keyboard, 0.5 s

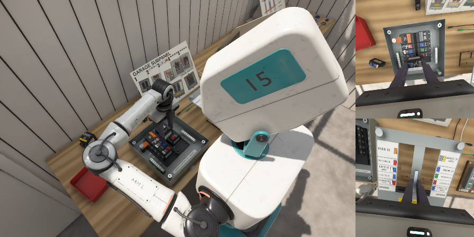R 244 758 727, 0 100 0, 69 0 72, 12. L -63 752 502, -1 100 0, 67 0 74, 47. Base. Camera 946, -1 80 60, 100 1 0

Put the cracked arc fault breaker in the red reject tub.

R> x11 L> a117 f10 s51 q3 x10
